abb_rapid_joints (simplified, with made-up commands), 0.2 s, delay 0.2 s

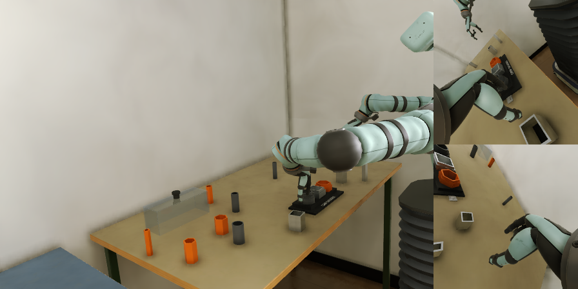R joints 38 81 -20 120 95 -73 40, 496 -288 148, 0 0 -100, 89 46 0, 37, tips 12 5 105, 13 73 105, 5 36 62. L joints 55 86 -52 115 130 -60 -34, 438 248 92, 0 0 -100, -16 99 0, 35, tips 12 -6 105, 13 -72 105, 5 -37 63. Torso joints 177. Base. Camera -72 1208 507, 66 -72 -20, -75 -66 -8
T_ROB_R: MoveAbsJ [38.2,81.0,-20.0,120.1,94.9,-73.1,39.7], v10, fine, tool0;
T_ROB_R: g_MoveTo 37.4;
T_ROB_R: Set_thumb [12.1,4.9,104.7];
T_ROB_R: Set_index [12.8,73.4,105.5];
T_ROB_R: Set_middle [5.4,36.4,61.9];
T_ROB_L: MoveAbsJ [54.8,86.0,-51.8,115.0,130.1,-60.4,-34.1], v10, fine, tool0;
T_ROB_L: g_MoveTo 35.3;
T_ROB_L: Set_thumb [12.5,-6.4,104.6];
T_ROB_L: Set_index [12.6,-72.0,105.3];
T_ROB_L: Set_middle [5.2,-36.5,62.9];
Set_torso [176.8];
Set_base [0.0,0.0,0.0];

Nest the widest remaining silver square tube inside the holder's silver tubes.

T_ROB_R: MoveAbsJ [38.3,81.0,-20.1,120.1,94.9,-73.2,39.8], v10, fine, tool0;
T_ROB_R: g_MoveTo 37.8;
T_ROB_R: Set_thumb [12.1,5.0,104.7];
T_ROB_R: Set_index [12.8,74.1,105.5];
T_ROB_R: Set_middle [5.4,36.6,61.7];
T_ROB_L: MoveAbsJ [48.5,90.5,-48.9,109.1,139.7,-63.6,-47.9], v150, fine, tool0;
T_ROB_L: Set_thumb [12.6,-6.0,104.6];
T_ROB_L: Set_index [12.6,-72.2,105.3];
T_ROB_L: Set_middle [5.2,-36.3,62.7];
